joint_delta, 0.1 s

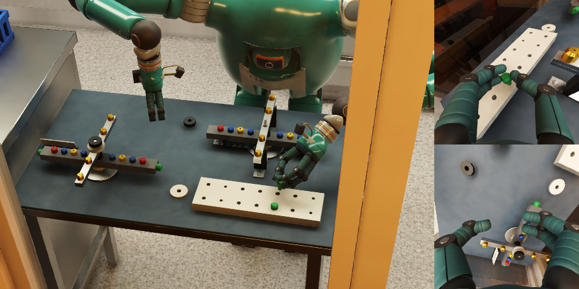R joints 133 89 -86 115 110 -91 34, 459 -263 152, 0 0 -100, 94 34 0, 47, tips 0 -33 129, 12 32 131, -12 31 131. L joints 83 76 -60 124 -140 33 -59, 574 82 68, 62 -61 -50, -77 -59 -24, 9, tips 0 14 145, 12 -8 145, -12 -16 147. Torso joints 342. Base. Camera 1830 212 1303, -73 -17 -66, -19 98 -4

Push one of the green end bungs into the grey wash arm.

R500500500500500500500501t500501500i500500500m500500500 L509548510518642499547491t500497499i500499500m500506498 B500500500
